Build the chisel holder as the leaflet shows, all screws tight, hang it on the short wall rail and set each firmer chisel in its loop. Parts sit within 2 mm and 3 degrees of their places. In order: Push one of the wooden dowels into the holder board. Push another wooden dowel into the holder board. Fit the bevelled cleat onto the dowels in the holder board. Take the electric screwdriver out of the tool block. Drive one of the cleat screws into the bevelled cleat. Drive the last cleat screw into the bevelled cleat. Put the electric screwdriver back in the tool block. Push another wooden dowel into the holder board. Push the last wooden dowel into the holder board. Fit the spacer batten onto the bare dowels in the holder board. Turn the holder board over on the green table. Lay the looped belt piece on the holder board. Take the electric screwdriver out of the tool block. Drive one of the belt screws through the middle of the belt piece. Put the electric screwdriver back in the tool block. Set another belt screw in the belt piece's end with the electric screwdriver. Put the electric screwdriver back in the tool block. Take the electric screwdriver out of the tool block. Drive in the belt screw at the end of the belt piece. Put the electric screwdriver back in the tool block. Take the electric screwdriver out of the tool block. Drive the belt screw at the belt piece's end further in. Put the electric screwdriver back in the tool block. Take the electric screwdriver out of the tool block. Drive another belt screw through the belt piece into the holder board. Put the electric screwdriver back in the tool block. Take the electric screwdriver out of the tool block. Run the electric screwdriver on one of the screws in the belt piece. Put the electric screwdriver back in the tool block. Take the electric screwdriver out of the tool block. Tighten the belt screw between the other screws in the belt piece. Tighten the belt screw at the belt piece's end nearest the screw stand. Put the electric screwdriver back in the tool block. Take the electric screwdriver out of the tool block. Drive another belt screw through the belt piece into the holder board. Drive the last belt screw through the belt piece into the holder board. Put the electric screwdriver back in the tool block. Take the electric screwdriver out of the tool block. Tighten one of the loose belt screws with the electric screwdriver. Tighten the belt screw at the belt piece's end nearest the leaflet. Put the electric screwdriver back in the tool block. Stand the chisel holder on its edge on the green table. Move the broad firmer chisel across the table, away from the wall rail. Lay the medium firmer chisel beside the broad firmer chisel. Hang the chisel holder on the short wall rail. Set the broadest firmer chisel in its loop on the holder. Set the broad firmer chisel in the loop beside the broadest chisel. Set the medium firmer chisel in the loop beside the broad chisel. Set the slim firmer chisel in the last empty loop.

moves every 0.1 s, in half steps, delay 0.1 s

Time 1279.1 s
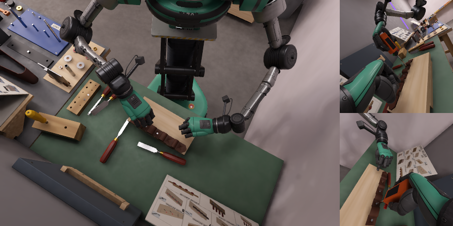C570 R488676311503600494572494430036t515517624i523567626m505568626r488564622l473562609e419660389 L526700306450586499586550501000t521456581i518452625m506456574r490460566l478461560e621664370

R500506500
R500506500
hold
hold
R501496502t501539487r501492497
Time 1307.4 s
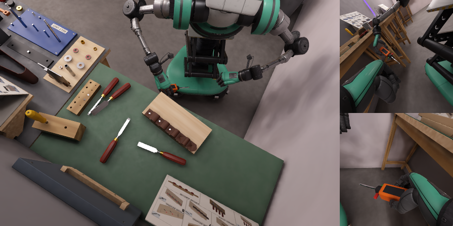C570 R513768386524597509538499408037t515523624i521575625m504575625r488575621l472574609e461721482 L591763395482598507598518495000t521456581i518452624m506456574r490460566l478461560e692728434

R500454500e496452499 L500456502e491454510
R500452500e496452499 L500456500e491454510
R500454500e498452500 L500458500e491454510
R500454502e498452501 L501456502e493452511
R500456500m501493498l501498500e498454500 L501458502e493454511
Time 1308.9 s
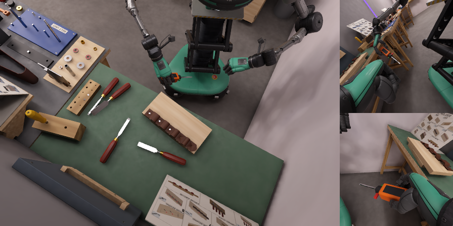C570 R513735386524597509538499408037t515523624i521575625m504575625r488575622l472574609e459686482 L591729395482598507598518495000t521456581i518452624m506456574r490460566l478461560e687693441

R500456500e502458499 L500460502e492458506
R500456500e502458500 L500458502e492458506
R500456500e502458500 L500458502e493458504
R501458502e502460500 L502460500e495458505
R500456500e502460500 L502460500e495460505
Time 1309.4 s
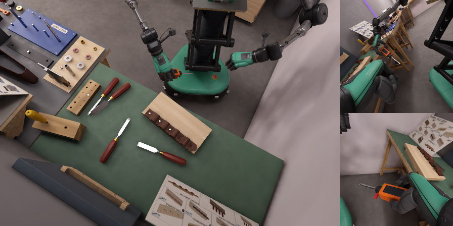C570 R513724386524597509538499408037t515523624i521575625m504575625r488575622l472574609e460675482 L591719395482598507598518495000t521456581i518452624m506456574r490460566l478461560e685682443

R500456500502500500500e502460499 L500458500e493460504
R500456500e502458499 L500456502e493458504
R500458502e502458500 L500458500502500499500e493458504
R500458500e501458502 L500460500e493460504
R502460500e502458500 L500462502e493460504
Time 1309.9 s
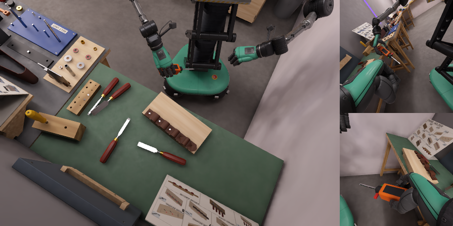C570 R513714386524597510538500408037t515523624i521575625m504575625r488575622l472574609e461664482 L591708395483598508598518495000t521456581i518452624m506456574r490460566l478461560e683671445

R500464500e504460501 L501468502e494460509
R500472502e504466501 L502474500e494466507
R500480500e502476500 L500480500e495480505
R500488500e499488498 Le498494501
R500494500
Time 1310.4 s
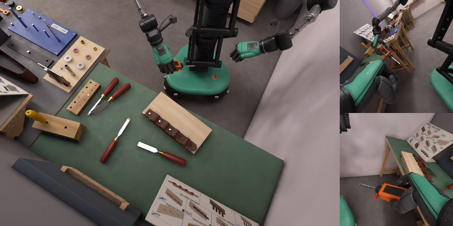C570 R513707386524597510538500408037t515523624i521575625m504575625r488575622l472574609e461655482 L591701396483598508598518495000t521456581i518452624m506456574r490460566l478461560e682662446

Rt500521494m500493499r499497500
hold
hold
hold
R503458505497500514500 L502454500
R508420508491500529500 L502418500
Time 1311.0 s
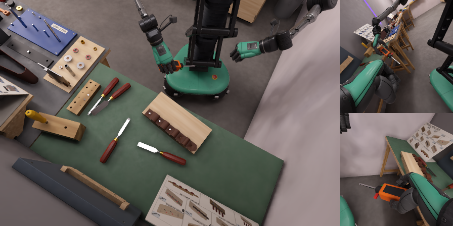C570 R513707386524597510538500408037t515523624i521575625m504575625r487575622l472573609e461655482 L591701396483598508598518495000t521456581i518452624m506456574r490460566l478461560e682662446

R510402509488500536500 L502432500
R506406508488500534500
R498412501488500534500
R488422497488500534500
R479432493489500537500
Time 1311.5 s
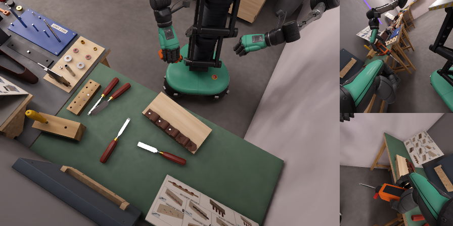C570 R513686388495600500538502407037t515523624i521575625m504575625r487574622l472573609e456646478 L591690396483598508598518495000t521456581i518452624m506456574r490460566l478461560e683659444

R471438491489500537500
R462444487488500534500
R458450486488500534500
R455454483488500536500
R453456481488500536500
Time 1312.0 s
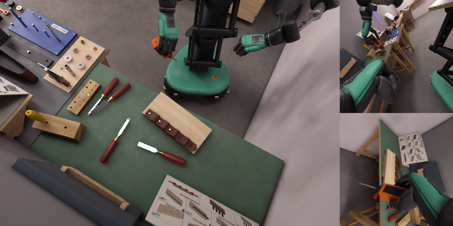C570 R504671385464593490536504407037t515523624i521575625m504575625r487574622l472573609e454640472 L591690395483598508598518495000t521456581i518452624m506456574r490460566l478461560e683659444

R451458480490500535500 L500498500
R451458480490500535500
R451458480488500536500
R455458483488500534500
R472472489493500521500
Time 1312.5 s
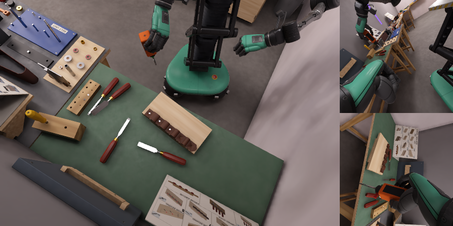C570 R490659379437575481535506406037t515523624i521575625m504575625r487574622l472573609e453636469 L591690395483598508598518495000t521456581i518452624m506456574r490460566l478461560e683659444

hold
R500498500500500502500
hold
hold
hold
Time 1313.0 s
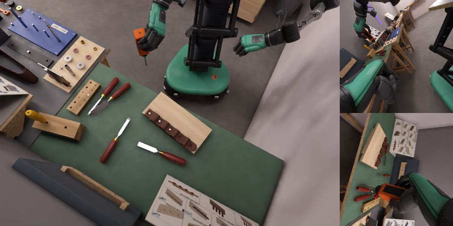C570 R486656377430568479534507406037t515523624i521575625m504575625r487574622l472573609e453634469 L591690395483598508598518495000t521456581i518452624m506456574r490460566l478461560e683659444

B503498500
B508495500
B514490500
Rt498521494r501497499 B519486500
B525483499
B530480499
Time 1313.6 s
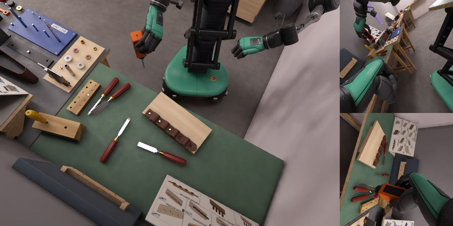C570 R483656373430568479534506406037t515523624i521575625m504575625r487574622l472573609e449634464 L588690391483598508598518495000t521456581i518452624m506456574r490460566l478461560e679659439

B534477500
B538474500
B541472499
B543470499
B544469500
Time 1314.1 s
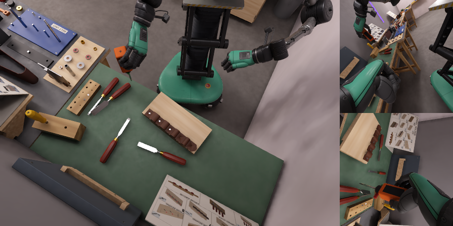C570 R469656355430568479534506406037t515523624i521575625m504575625r487574622l472573609e436634447 L574690373483598508598518494000t521456581i518452624m506456574r490460566l478461560e666659421

B545469500
B545469499
B545470499
B543471500
B540473500
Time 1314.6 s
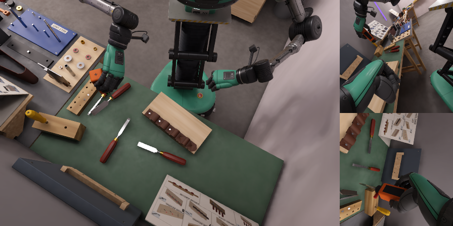C570 R451656333430568480534507406037t515523624i521575625m504575625r487574622l472573609e418634424 L556690350483598508598518494000t521456581i518452624m506456574r490460566l478461560e648659398

B536474499
B533477499
R503494505 B528481500
B523484500
B517488500
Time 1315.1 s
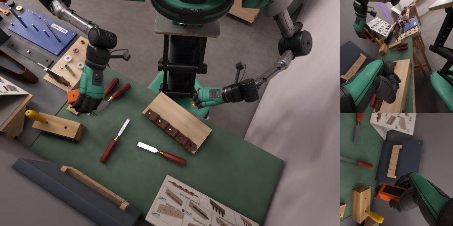C570 R437656315430568480533507406037t515523624i521575625m504575625r487574622l472573609e405634407 L542690332483598508598517494000t521456581i518452624m506456574r490460566l478461560e635659380

B512492500
B506496500
hold
hold
hold
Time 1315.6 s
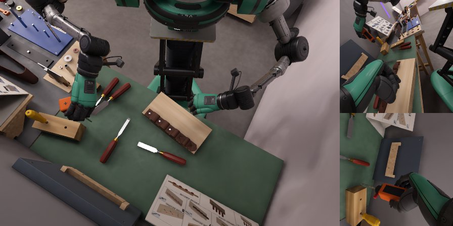C570 R433656310430568480533507406037t515523624i521575625m504575625r487574622l472573609e401635401 L538690327483598508598517494000t521456581i518452624m506456574r490460566l478461560e631659375

hold
hold
R464502496 L496512472497496512500
R430504494 L494524447496492526500
R417502493498500501500e482314551 L490530438495492532500
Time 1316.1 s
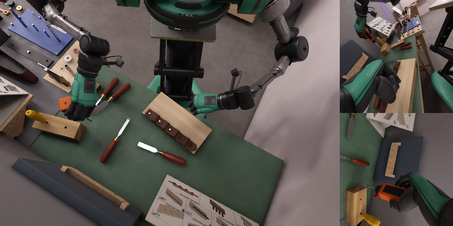C570 R431656309430568480533507406037t515523624i521575625m504575625r487574622l472573609e400632403 L538691325480598507598520495000t521456581i518452624m506456574r490460566l478461560e630660375

R424502493498498501500e505324532 L489530440493492531500
R420502492e516374526 L490530438493490529500
R420506492 L489532440495490530500
R433518495498500500500t497521494i500489498r500498500 L491520459495494521500
R455536498 L495508485
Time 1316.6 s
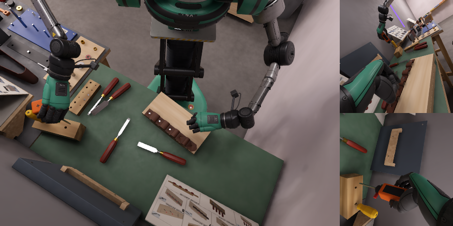C570 R410658307429567479534506406037t515523624i521575625m504575625r487574622l472573609e400597413 L534698309454589501589546501000t521456581i518452624m506456574r490460566l478461560e622668376

R477532501 L500500498498498501500
R493514503500500502500
hold
R504496501
hold
